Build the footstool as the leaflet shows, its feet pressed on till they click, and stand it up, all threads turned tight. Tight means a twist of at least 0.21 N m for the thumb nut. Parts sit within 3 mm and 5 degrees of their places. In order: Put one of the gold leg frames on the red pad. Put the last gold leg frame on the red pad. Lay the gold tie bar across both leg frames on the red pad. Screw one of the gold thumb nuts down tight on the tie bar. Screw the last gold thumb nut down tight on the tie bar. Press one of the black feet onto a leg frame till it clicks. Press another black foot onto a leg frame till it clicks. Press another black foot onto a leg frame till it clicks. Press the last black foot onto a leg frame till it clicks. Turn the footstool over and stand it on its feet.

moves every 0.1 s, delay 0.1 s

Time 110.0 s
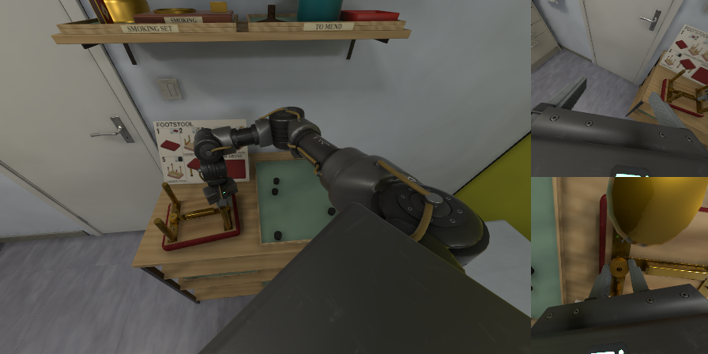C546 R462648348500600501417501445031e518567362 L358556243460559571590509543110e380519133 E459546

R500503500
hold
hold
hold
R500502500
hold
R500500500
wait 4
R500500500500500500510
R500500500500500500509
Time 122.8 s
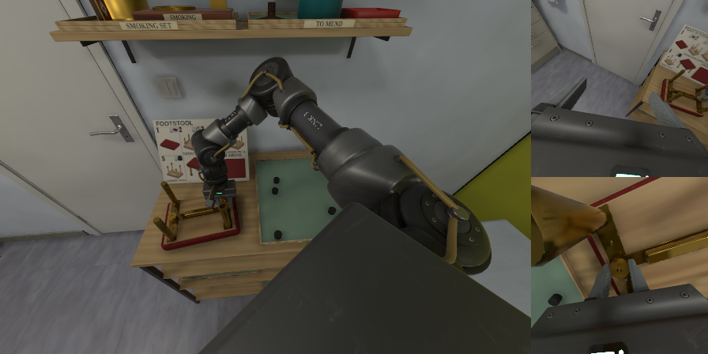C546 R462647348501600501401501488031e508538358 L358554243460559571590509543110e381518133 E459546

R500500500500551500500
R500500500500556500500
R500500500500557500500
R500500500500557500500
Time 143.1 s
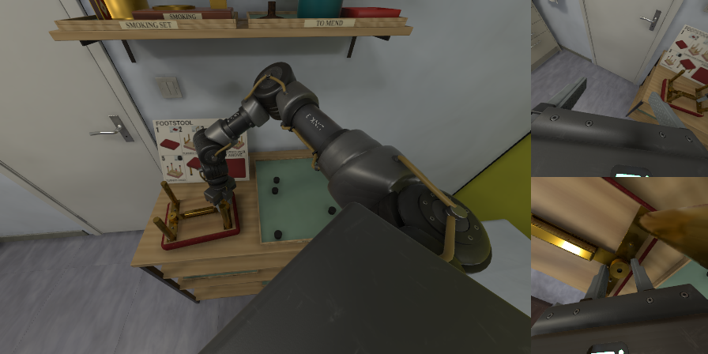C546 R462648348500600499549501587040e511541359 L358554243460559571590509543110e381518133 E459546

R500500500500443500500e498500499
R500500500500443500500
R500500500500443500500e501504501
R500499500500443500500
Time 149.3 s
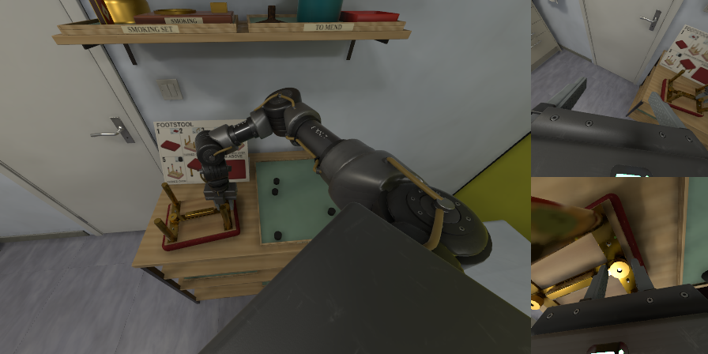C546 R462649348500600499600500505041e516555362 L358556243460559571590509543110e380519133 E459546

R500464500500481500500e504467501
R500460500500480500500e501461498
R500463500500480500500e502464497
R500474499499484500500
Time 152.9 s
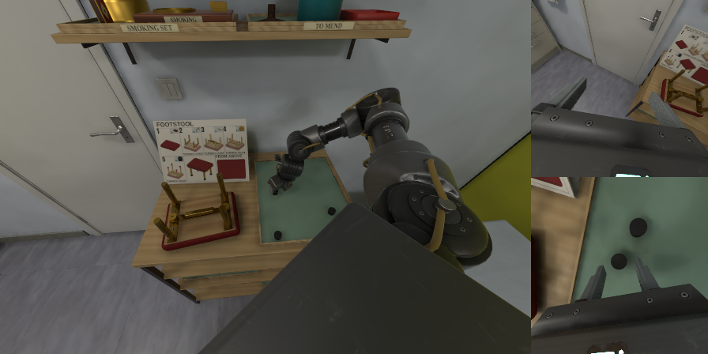C546 R514656377481594528583500555050e580555363 L358555243460559571590509543110e380518133 E459546

R498514504
R498507502
hold
R500500500
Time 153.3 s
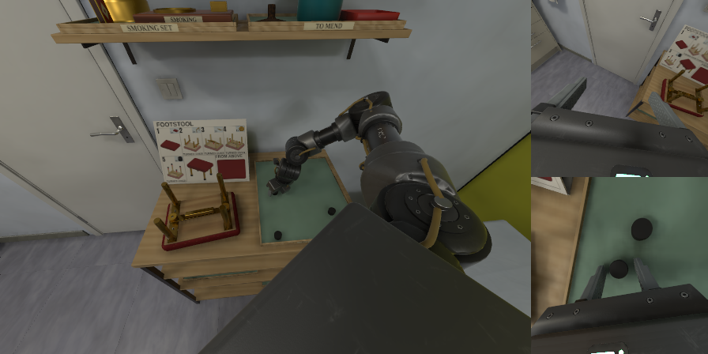C546 R513662379481594528583500555050e576558364 L358555243460559571590509543110e381518133 E459546

R501500500500500500460
R500500500500500500460
R500500500500500500460
R500499500500500500462
hold
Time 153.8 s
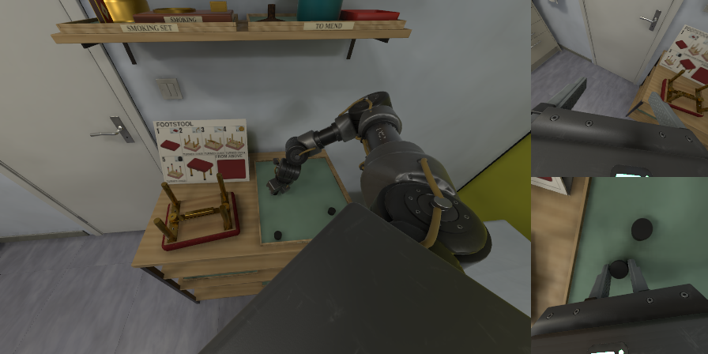C546 R513662379481594528583500555029e576558364 L358555243460559571590509543110e381518133 E459546

hold
R500500500
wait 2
R500497500
R500493499
R496487498
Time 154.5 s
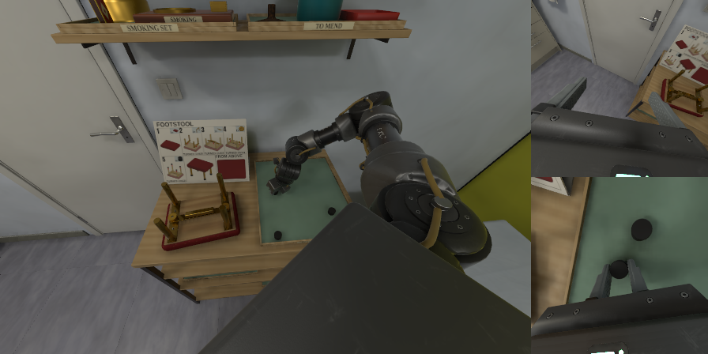C546 R513661379481594528583500555029e577558363 L358555243460559571590509543110e381518133 E459546

R491482495
R482478489500499500500
R474476484500498500500
R464476478500498499500e461486509
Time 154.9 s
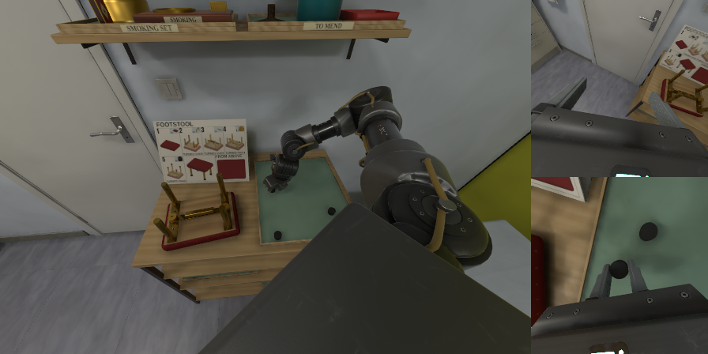C546 R508653376480594528583501556029e575555364 L358555243460559571590509543110e380518133 E459546

R457477475500498499500e449483510
R453478473500497500500e445483508
R453478472500497500500
R454479471500497500500
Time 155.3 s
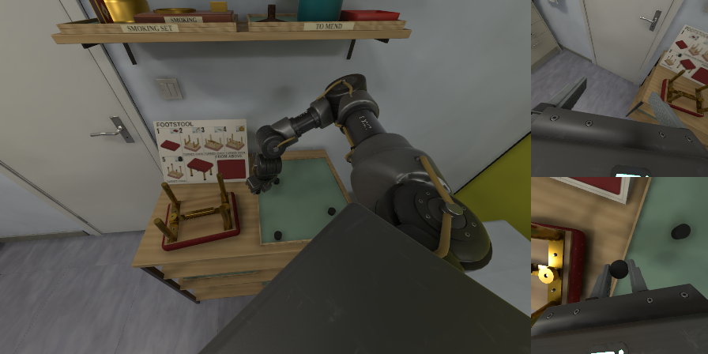C546 R491644366480594527581500559029e557548368 L358555243460559571590509543110e381518133 E459546

R453478472500497500500
R453480474500497500500
R452479478500497500500e446481489
R449479484
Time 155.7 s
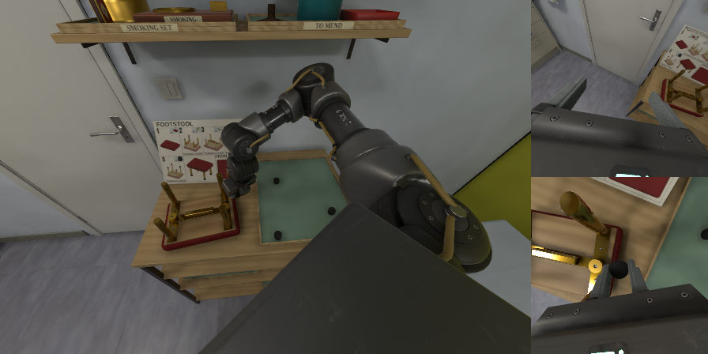C546 R472635354479594527578500562029e534542366 L358555243460559571590509543110e381518133 E459546

R448479491500498500500
R447480497499497500500
R446480502500497500500
R446480505500497501500
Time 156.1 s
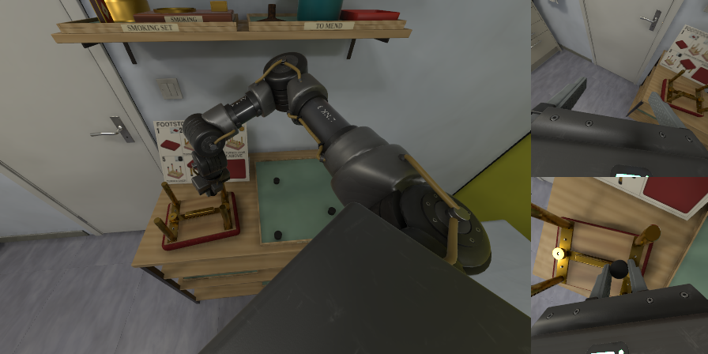C546 R450627351478594525576500565029e515536361 L358555243460559571590509543110e381518133 E459546

R445480506500497501500
R445480506500497501500
R445481505501497500500
R450484504501497500500
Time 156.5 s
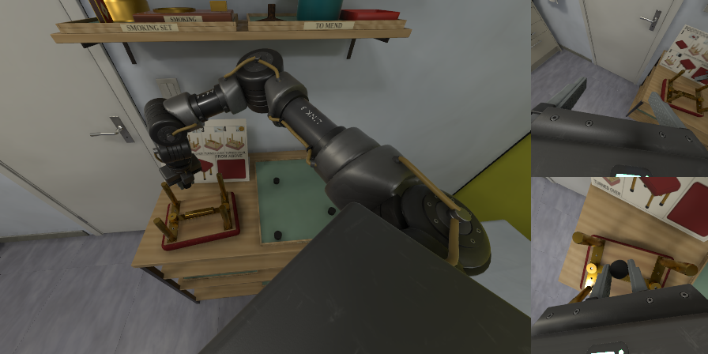C546 R428619353477594524573500568029e501533353 L358555243460559571590509543110e381518133 E459546

R456489504
R466495504500498501500
R477501503
R488505502
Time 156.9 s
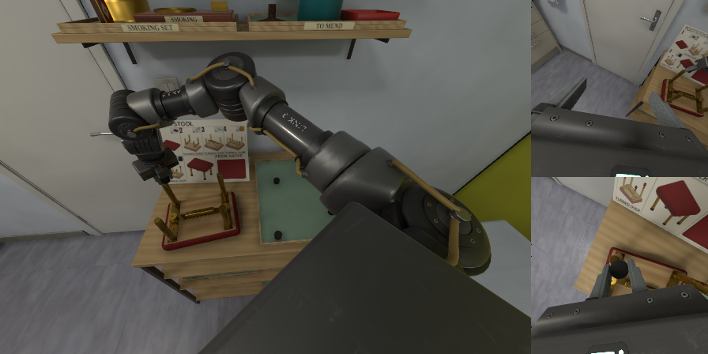C546 R411615355476594524571500570029e487533343 L358555243460559571590509543110e381518133 E459546

R495506501
R499504501
hold
hold
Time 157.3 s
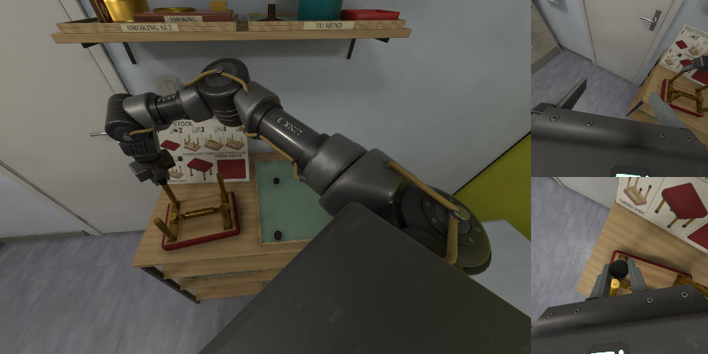C546 R409617355476594524571500570029e484535340 L358555243460559571590509543110e381518133 E459546

hold
R501500500
R501502500
R501504501
R500506501
R500506501
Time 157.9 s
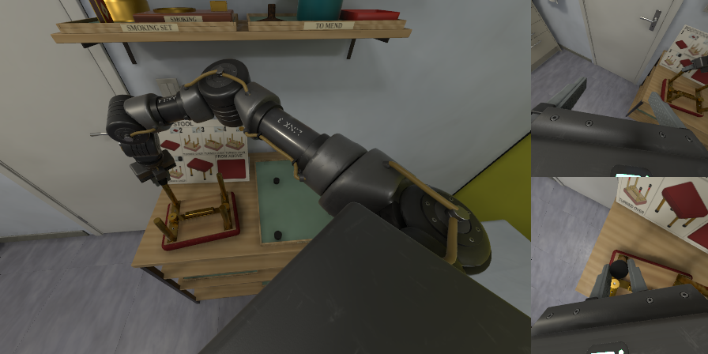C546 R409618355476594524571500570029e484535341 L358555243460559571590509543110e381518133 E459546

R500506500
R500505500
R500508500
R500500500
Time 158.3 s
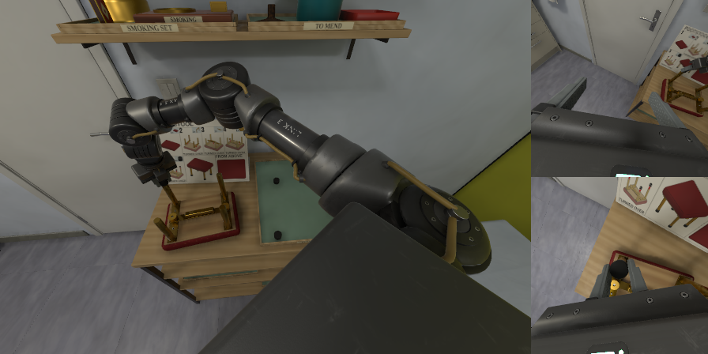C546 R409619355475594524571501570029e484537341 L358555243460559571590509543110e380518133 E459546

hold
hold
hold
hold
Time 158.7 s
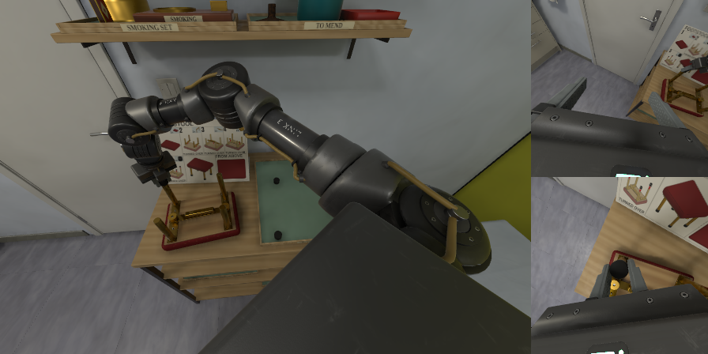C546 R409619355476594524571500570029e484536341 L358555243460559571590509543110e381518133 E459546

hold
hold
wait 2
R499499500
R499500500
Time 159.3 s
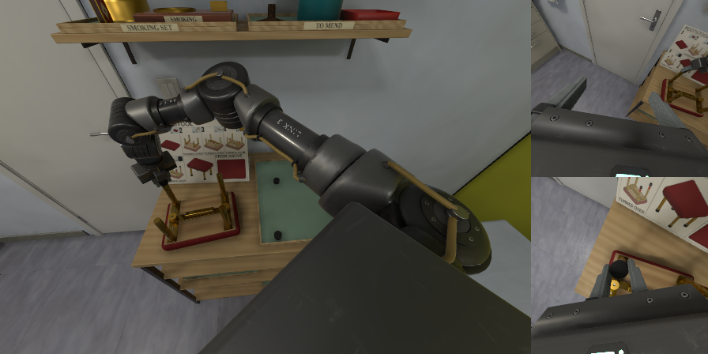C546 R409619355476594524571500570029e484536341 L358555243460559571590509543110e381518133 E459546

R499501501
R500503501
R500504500
R500505500
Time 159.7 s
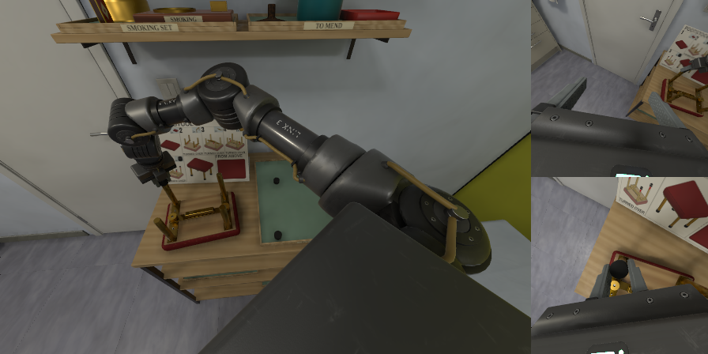C546 R408619355476594524571500570029e484537341 L358555243460559571590509543110e381518133 E459546

R500505501
R500505501
R500505500
R500506500
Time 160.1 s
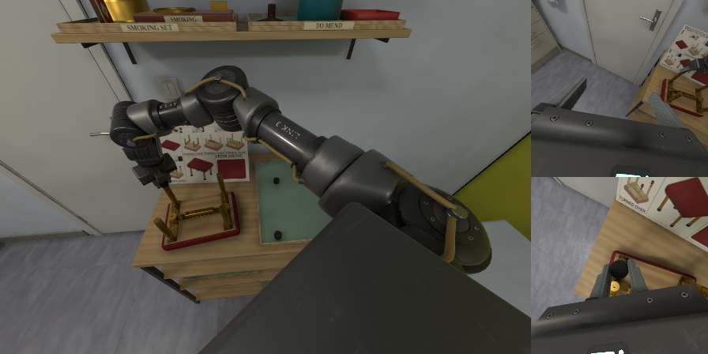C546 R408621355476594524571500570029e483538341 L358555243460559571590509543110e381518133 E459546

R500505500
hold
R501502501
hold
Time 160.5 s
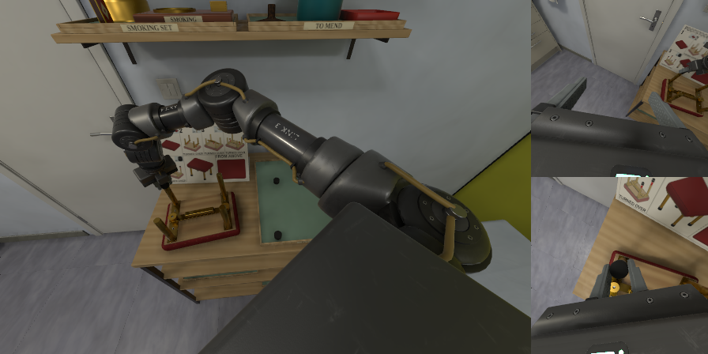C546 R408623355476594524571500570029e483539341 L358555243460559571590509543110e381518133 E459546

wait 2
R500503500
R500505500
R500508500
R500510501
R500513501
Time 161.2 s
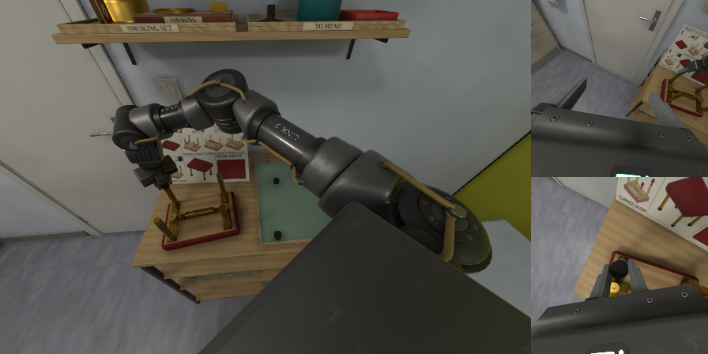C546 R408623356475594525571500570029e483540341 L358555243460558571590509543110e380518133 E459546

R500515501
R500518501
R501520501
R498502503500500500500
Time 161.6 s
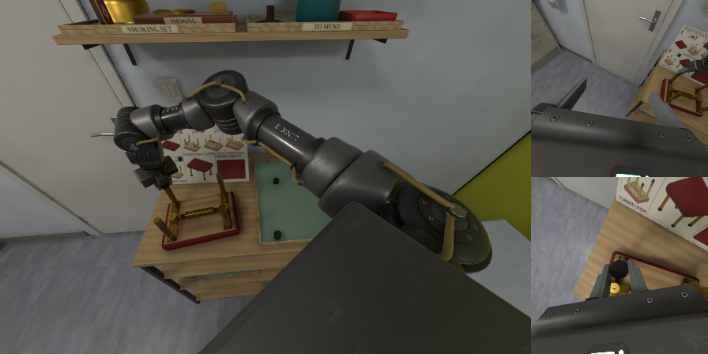C546 R407624356475593525571501570029e482540342 L358555243460558571590509543110e380519134 E459546

R499502502499500499500
hold
hold
hold
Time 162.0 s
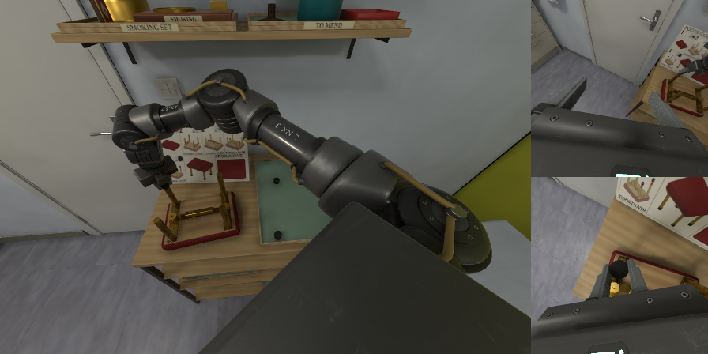C546 R408623355475594524571500570029e483539341 L358555243460559571590509543110e380518133 E459546

hold
R500501501500499499500
R500500501
hold
